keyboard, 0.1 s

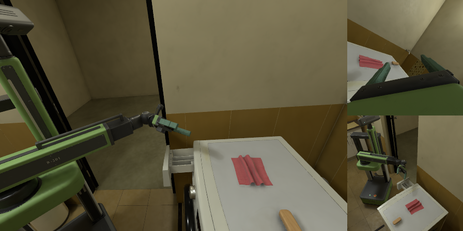R 3 388 580, 74 -7 -66, -50 -72 -48, 101. Camera 688, -4 47 88, 100 9 0

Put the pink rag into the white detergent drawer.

> d25 f15 s6 i4 q2 j1 x5
